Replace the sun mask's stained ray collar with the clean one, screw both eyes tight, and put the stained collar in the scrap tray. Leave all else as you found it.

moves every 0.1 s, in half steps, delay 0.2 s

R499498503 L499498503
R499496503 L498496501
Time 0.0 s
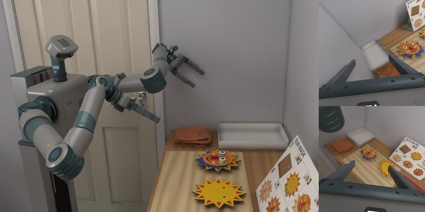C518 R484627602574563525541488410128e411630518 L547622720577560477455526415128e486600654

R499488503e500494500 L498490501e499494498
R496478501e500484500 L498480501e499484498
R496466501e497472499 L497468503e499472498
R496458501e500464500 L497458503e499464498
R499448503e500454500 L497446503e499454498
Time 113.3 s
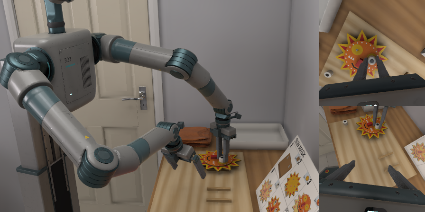C518 R520678573531586540579500439128e447615479 L563695626500600500554500416031e515567589

hold
L498500501500546500500
L498500501502594499500e501502504
L498500501502628499500
L496500501500636500500
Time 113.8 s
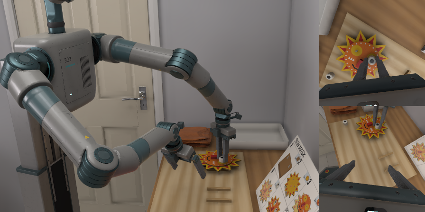C518 R520678573531586540579500438128e447615479 L563695626500600499542499409031e515567589

L496500501500636500500e505504507
L496500501500636500500
R498498501 L496500501502636499500e505498507
L496500501502636499500
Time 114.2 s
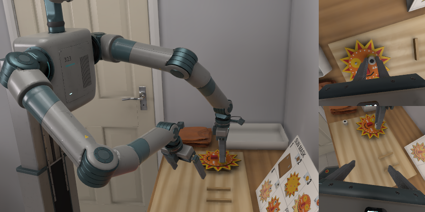C518 R520679573531586540579500439128e447615479 L563695626500600500453500412031e516567590

L498500501500636500500
L498500501500636500500e505498509
L498500501499636498500
L498500501499636498500
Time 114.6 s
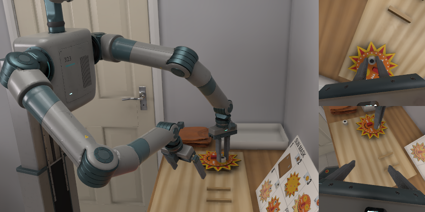C518 R520679573531586540579500439128e447614479 L563695626500600500406500465031e516566590

L498500501500638500500e505500509
L498500501500638500500
L498500501499636498500e510496515
L498500501499636498500
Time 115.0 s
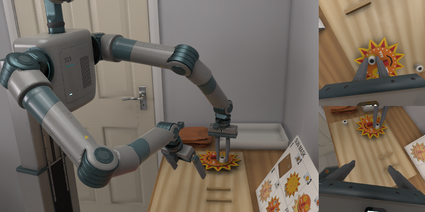C518 R520678573531586540579500438128e447615479 L563695626500600500411500546031e517564591

L498500501500636500500e511494517
L498500501500638500500
L498500501498636501500
L498500501498636501500e513492523
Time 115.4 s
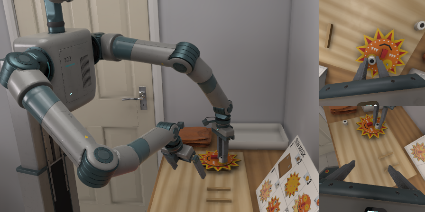C518 R520678573531586540579500439128e447615479 L563695626500600501474499597031e519562593

L498500501500636500500
L498500501498636501500
L498500501498636501500e503500507
L498500501498636501500e501510502
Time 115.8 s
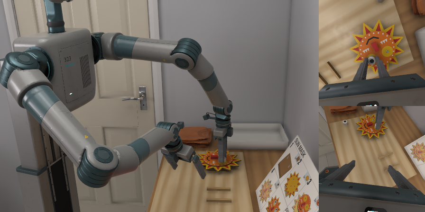C518 R520678573531586540579500439128e446614479 L563695626500600501554499584031e521560597

L498500501500638500500
L498500501500638500500e500510500
L498500501500636500500e500510500
L498500501500628500500e499512498
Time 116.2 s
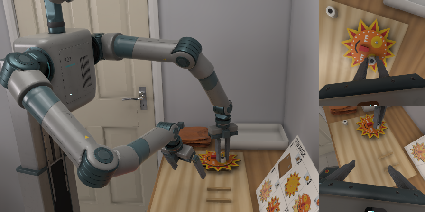C518 R520678573531586540579500439128e447615479 L563695626500600500599500516031e521559598

L498500501500590500500
L498500501500546500500
hold
hold
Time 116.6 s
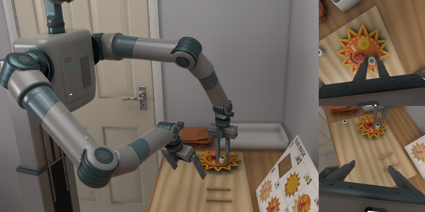C518 R520679573531586540579500439128e447615479 L563695626500600500587500450031e521559598

hold
L496500501500454500510e477540462
L496500501500406500507e462566440
L497498497500372500500
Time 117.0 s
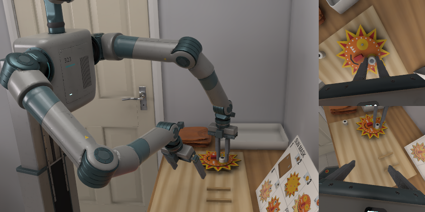C518 R520678573531586540579500438128e447615479 L563695626500600500585500448032e521559598

L499496496500364500500
L499496498500364500500
L499498503500364500500
L498498501500364500500e497512497
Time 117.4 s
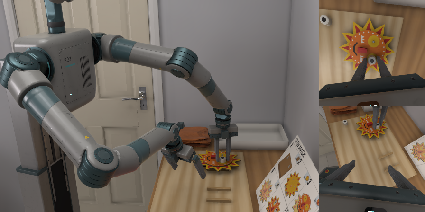C518 R520679573531586540579500439128e447615479 L563696626500600500598500520038e516567590

L499498503500364500500
L498498501500364500500e501504504
L496498501500364500500
L498498501500364500500
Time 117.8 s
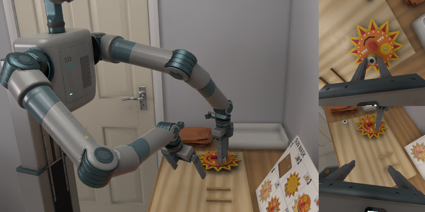C518 R520679573531586540579500438128e447615479 L563696626500600500552500586038e515568588

L498498501500364500500e497510499
L498498501500364500500
L497498499500364500500e501504502
L497498499500364500500
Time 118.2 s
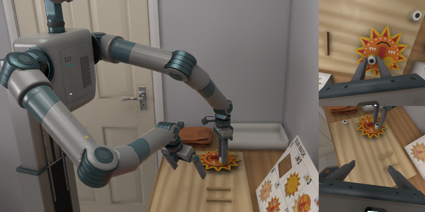C518 R520678573531586540579500438128e447615479 L563696626500600500471500596038e514569588

L498498501500364500500
L498496501500364500500e501506502
L496498501500364500500
L498498501500362500500e501504504
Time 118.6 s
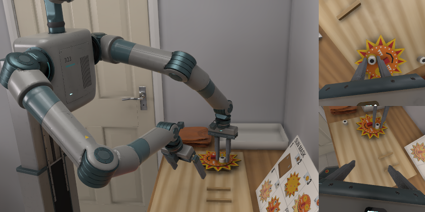C518 R520679573531586540579500439128e447615479 L563696626500600500410500543038e514570587

L498498501500362500500
L498498501500364500500e501506504
L497498499500364500500
L498498501500364500500e501502504
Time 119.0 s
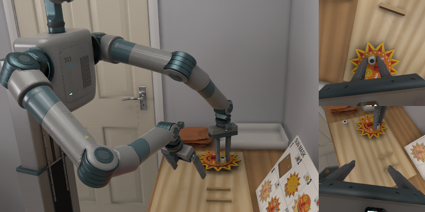C518 R520678573531586540579500438128e447615479 L563696626500600500408500462038e514570588

L498498501502364499500
L498498501502364499500
L497498499500364500500e501508502
L498498501499364498500
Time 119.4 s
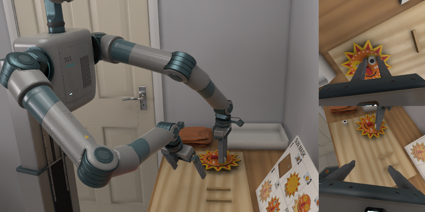C518 R520679573531586540579500438128e447615479 L563696626500600500466500406038e514570588

L498498501500370500500e501502504
L496498501500410500500
L496498501500462500486
L498498501500532500500
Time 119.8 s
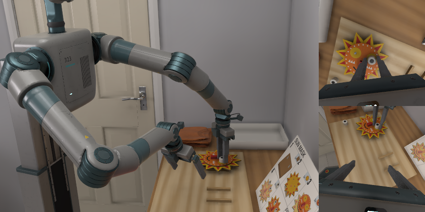C518 R520679573531586540579500439128e447615479 L563696626500600500544500410038e514570587

L498498501500588500500e501502504
L498498501500624500500
L498498501499634498500
L498498501499636498504e501504502
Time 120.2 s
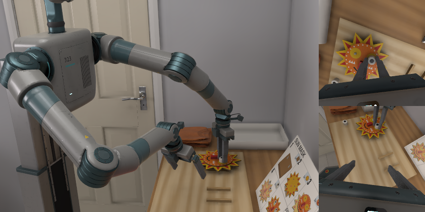C518 R520678573531586540579500439128e447615479 L563696626500600500524500403031e514570587

L498498501499636498500
L498498501500638500500e505500507
L498498501500638500500
L498498501500636500500
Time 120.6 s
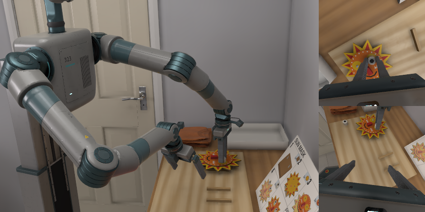C518 R520679573531586540579500439128e447614479 L563696626500600500445500417031e514570587

L498498501500636500500e501506502
L498498501500636500500
L498498501500636500500e505500507
L498498501500636500500
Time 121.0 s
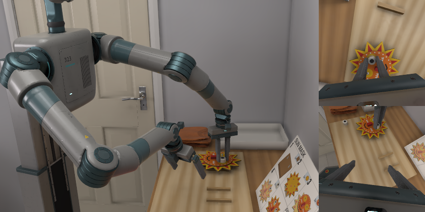C518 R520679573531586540579500439128e447615479 L563696626500600500400500496031e514570587

L498498501500636500500e505500507
L498498501500638500500
L498498501500638500500e505500507
L498498501500638500500
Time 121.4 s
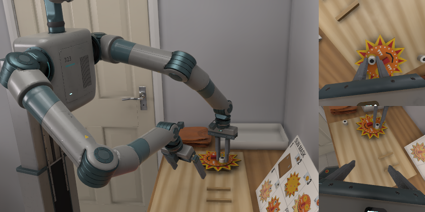C518 R520679573531586540579500439128e447615479 L563696626500600500422500563031e514569588

L498498501500636500500
L498498501500636500500e505504507
L498498501500636500500
L498498501500636500500
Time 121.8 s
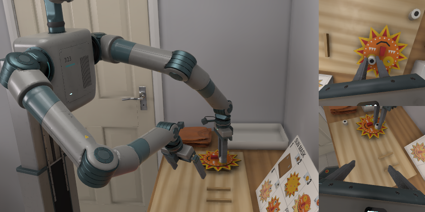C518 R520678573531586540579500439128e447615479 L563696626500600500495500600031e514569588

L498498501500636500500e505502507
L498498501500636500500
L498498501500636500500
L498498501500638500500e505502507
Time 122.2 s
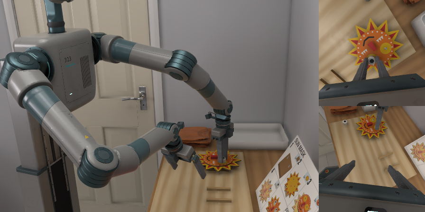C518 R520679573531586540579500438128e447615479 L563696626500600500571500571031e515569588

L496498501500638500500
L496498501500636500500
L496498501500628500500e505500507
L496498501500590500500
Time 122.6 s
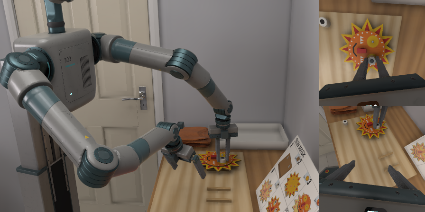C518 R520679573531586540579500439128e447615479 L563696626500600500600500495031e515568589

L496498501500546500500
hold
hold
hold
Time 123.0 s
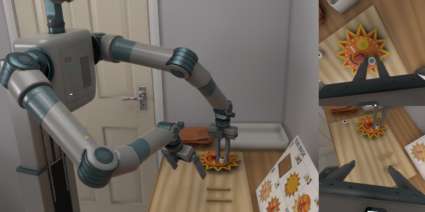C518 R520679573531586540579500438128e447615479 L563696626500600500585500448031e516567590

L498498501500454500510
L498498501500408500507
L498498501500374500500e497512499
L497498499500366500500
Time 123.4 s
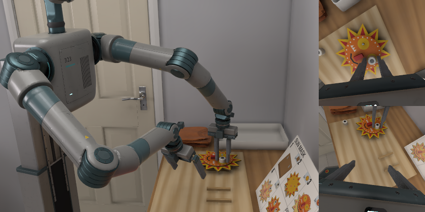C518 R520679573531586540579500439128e447615479 L563696626500600500592500460039e516567590

L498498501500364500500e501506504
L498498501500364500500
L498498501500362500500
L498498501500364500500e497510499
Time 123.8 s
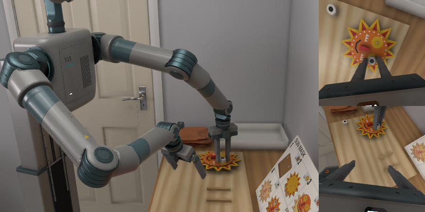C518 R520679573531586540579500439128e447614479 L563696626500600500592500539038e515568589

L497498499500364500500
L498496501500364500500
L498498501500362500500e497506499
L498498501500364500500
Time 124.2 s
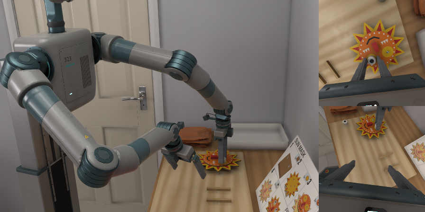C518 R520679573531586540579500439128e447614479 L563696626500600500533500594038e515569588

L498498501500364500500e501504504
L498496501500364500500
L498498501499364498500e501504502
L497498499499364498500
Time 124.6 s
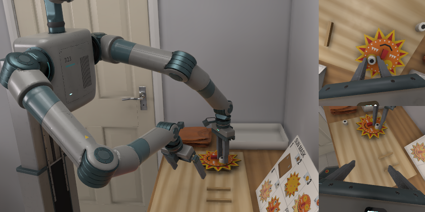C518 R520678573531586540579500439128e447615479 L563696626500600500452500588038e514569588

L496498500500364500500
L498496501500364500500e501506502
L496498501500364500500
L498498501500362500500e501504504
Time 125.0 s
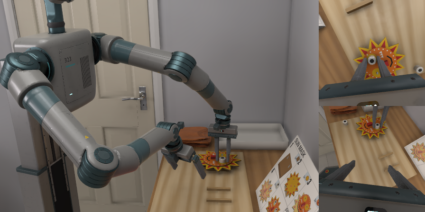C518 R520679573531586540579500438128e447615479 L563696626500600500403500524038e514570587

L496498501500362500500
L498498501500364500500e501506504
L498498501500364500500
L498498501500364500500e501504504
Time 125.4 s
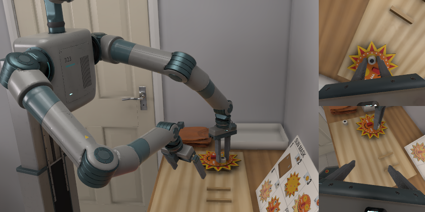C518 R520678573531586540579500438128e447615479 L563696626500600500418500443038e514570587

L498498501500364500500
L498498501500364500500e501502504
L498498501502364499500
L498498501502372499500
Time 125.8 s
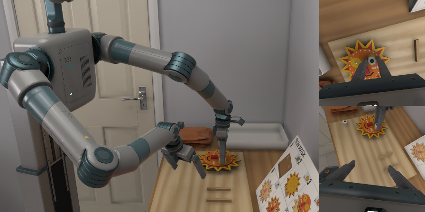C518 R520679573531586540579500439128e447615479 L563696626500600500486500401038e514570587

L497498499500410500500e501508502
L497498499500462500486
L498498501500532500500
L498498501499588498500e501504502
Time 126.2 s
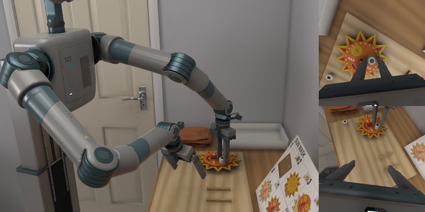C518 R520679573531586540579500439128e447615479 L563696626500600500552500414038e513571587

L498498501499622498500e501504502
L498498501500634500500e505502507
L498498501500636500504
L498498501500636500500
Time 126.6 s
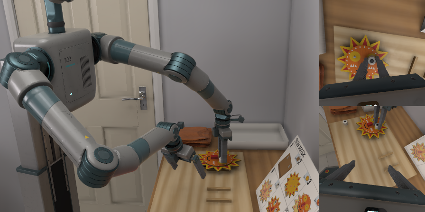C518 R520679573531586540579500439128e447615479 L563696626500600500504500400031e514570587

L498498501500636500500e501502504
L498498501500638500500
L498498501500638500500
L498498501500638500500e501506502
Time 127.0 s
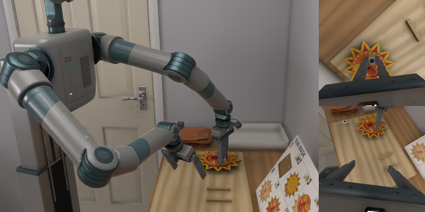C518 R520678573531586540579500438128e447615479 L563696626500600500429500430031e514570587

L498498501500636500500
L498498501500636500500e505500507
L496498501500636500500
L496498501500636500500e505500507
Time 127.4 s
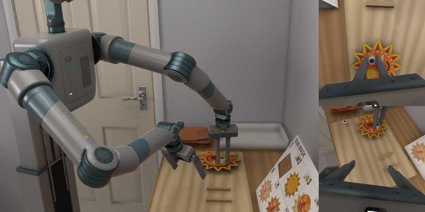C518 R520679573531586540579500439128e447615479 L563696626500600500400500506031e514570587

L496498501500636500500
L496498501500636500500e505500507
L496498501500638500500
L498498501500636500500
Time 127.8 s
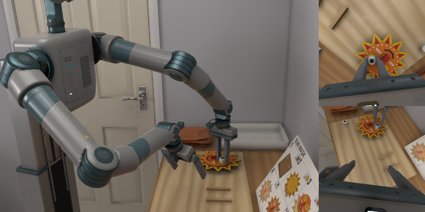C518 R520679573531586540579500438128e447614479 L563696626500600500437500578031e514569588

L498498501500636500500e505504507
L498498501500636500500
L498498501500638500500
L498498501500638500500e501500504
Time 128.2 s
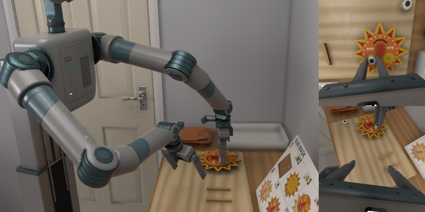C518 R520679573531586540579500439128e447615479 L563696626500600500515500599031e514569588

L498498501500636500500
L498498501500636500500e505498509
L498498501500636500500
L498498501500636500500
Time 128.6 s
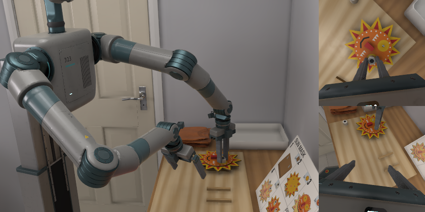C518 R520678573531586540579500439128e447615479 L563696626500600500584500555031e515568589

L498498501500636500500e505502507
L498498501500630500500
L498498501500590500500
L498498501500546500500
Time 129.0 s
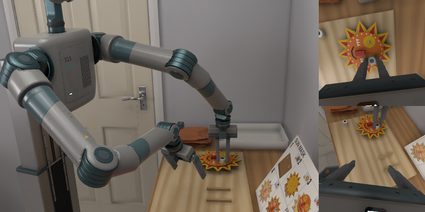C518 R520679573531586540579500439128e447615479 L563696626500600500597500475031e515568589

hold
hold
hold
L496498501500454500510
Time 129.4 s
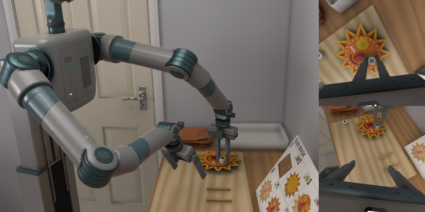C518 R520678573531586540579500439128e447615479 L563696626500600500585500448031e516568589

L496498501500408500507e501508502
L496498501500374500500
L498498501500366500500e497508499
L498498501500364500500
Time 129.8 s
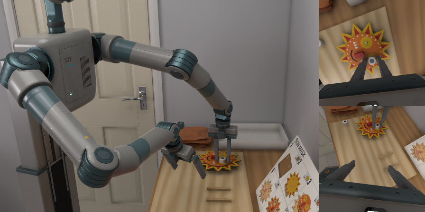C518 R520679573531586540579500439128e447615479 L563696626500600500598500478038e515568589

L498498501500364500500e497508499
L498498501500364500500
L498498501500362500500e501508502
L498498501500362500500
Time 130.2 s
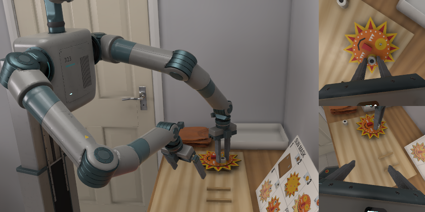C518 R520679573531586540579500438128e447615479 L563696626500600500582500557038e515569588

L498498501500364500500e501504504
L498496501500364500500
L498496501500364500500
L496498501500364500500e501510502
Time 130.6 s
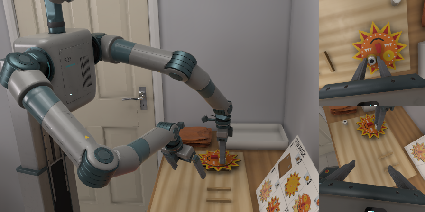C518 R520678573531586540579500438128e447615479 L563696626500600500513500599038e515569588

L496498500500364500500
L497498499500364500500
L497498499500364500500e501508502
L498498501500364500500
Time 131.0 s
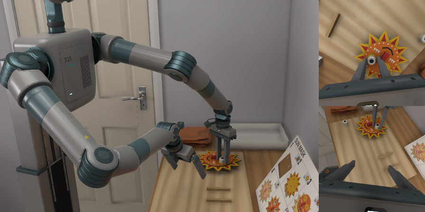C518 R520679573531586540579500439128e447615479 L563696626500600500435500576038e514570588

L498498501499364498500e505504507
L498498501499364498500
L498498501500364500500
L496498501500362500500e501508502
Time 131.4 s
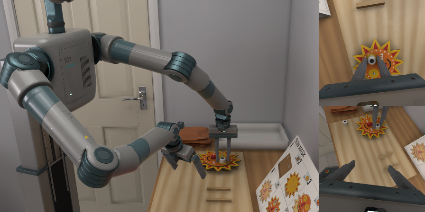C518 R520678573531586540579500438128e447615479 L563696626500600500400500503038e514570588

L498498501500362500500
L498498501500364500500e501502504
L498498501500364500500
L498498501500364500500e501502504
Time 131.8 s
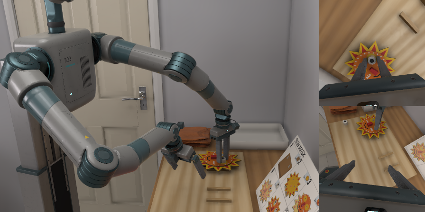C518 R520679573531586540579500439128e447615479 L563696626500600500431500428038e514570587

L498498501500364500500
L498498501500364500500
L497498499500372500500e497506499
L497498499502410499500
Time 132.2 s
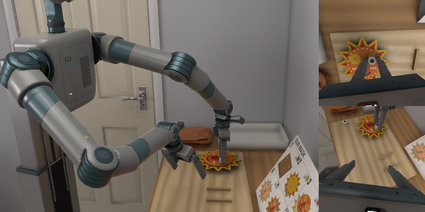C518 R520679573531586540579500439128e447615479 L563696626500600500507500400038e514570588

L497498499502462499486
L498498501500532500500
L498498501500588500500e505502507
L498498501500622500500
